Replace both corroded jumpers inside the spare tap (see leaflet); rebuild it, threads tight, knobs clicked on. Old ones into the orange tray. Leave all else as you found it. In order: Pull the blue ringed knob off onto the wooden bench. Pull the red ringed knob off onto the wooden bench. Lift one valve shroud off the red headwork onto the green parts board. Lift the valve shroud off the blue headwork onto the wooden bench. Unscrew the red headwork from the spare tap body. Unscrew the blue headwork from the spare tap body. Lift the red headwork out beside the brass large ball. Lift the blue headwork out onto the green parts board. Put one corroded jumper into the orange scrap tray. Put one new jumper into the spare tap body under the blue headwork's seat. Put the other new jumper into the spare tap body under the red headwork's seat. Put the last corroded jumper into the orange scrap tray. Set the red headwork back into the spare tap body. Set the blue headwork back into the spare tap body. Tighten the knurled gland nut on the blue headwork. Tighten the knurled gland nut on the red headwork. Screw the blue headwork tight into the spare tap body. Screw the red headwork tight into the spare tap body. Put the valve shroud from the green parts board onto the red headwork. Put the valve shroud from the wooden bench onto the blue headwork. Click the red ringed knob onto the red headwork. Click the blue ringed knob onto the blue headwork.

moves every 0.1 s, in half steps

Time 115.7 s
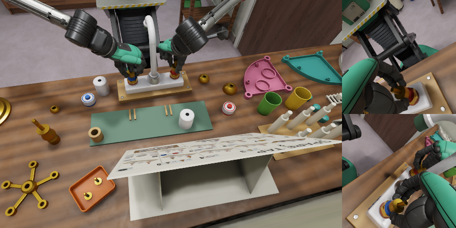C558 R473619365499600500592501539018t514530624i523564625m506563624r490542557l478542551e378543378 L510618374499600500525500403019t516471624i524437625m505438625r490458557l478459552e566554411

R502498501498578499500t499498500i500500499m500501500e481442518 L500502503500578497500t500501500
R500498500498560499500t500498500i500502500 L502502501500560497500t500501500i500498500m500497500
R500498500500534497500t501498500i500502500m500502500 L502502501500534497500t499501500i500497500m500497500
R500498500501514498500t501495500i500504500m500505500r500500501l500500501 L502500501500514500500t499503500i500495500m500494500r500500501
Rt501494500i500506500m500508500r500500504l500500503e496502502 L502500501500506500500t499506500i500493500m500493500r500500503l500500503
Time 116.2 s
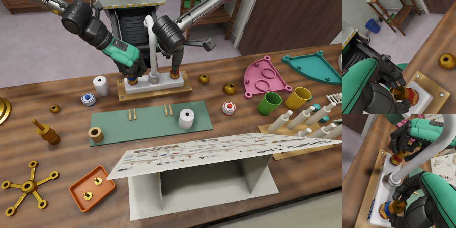C558 R473618365500600500600500496026t513526624i524567624m506566625r491541557l478541552e375534381 L510619375500600500481500402026t516475624i524433625m505434625r490459557l478460553e560553406

R500500500499486502500t501495500r500499504l501499503e490528499 L500500500500482500500m501494500
R499502502499456502500i500503501r499500506l501499505 L500500500501442498500t499503500i500496500r500500506l501500502
R499502502500430500500i500502501r499500504l501499504 L500500500501412498500l501500502e540508530
R500498500501412498500t501499501r499501503l500499504 L501498498500400500500r500500504
R502498501503400500500m500500501r500500502l500500502 L500498500500398500500r500500502l500500502
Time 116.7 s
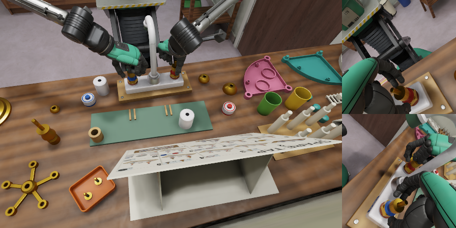C558 R473619365500600499592501539037t514521624i524573625m506573625r490540564l479539558e377544378 L509619375501600500534500406037t515480624i524427625m506428625r490460564l479460557e567554411

R503498503502394501500r500500502e574528467 L500498500499398502500r500500502l500500502e559500557
R503498503500392500500l500500501 L500496500499396502500
R500500503500392500500e594508471 L501496498500394503500l500500501
R500502503502392501500 L500498500500396503500
R502500501500392503500e597498484 L502498501499396502500l501501501e548488579
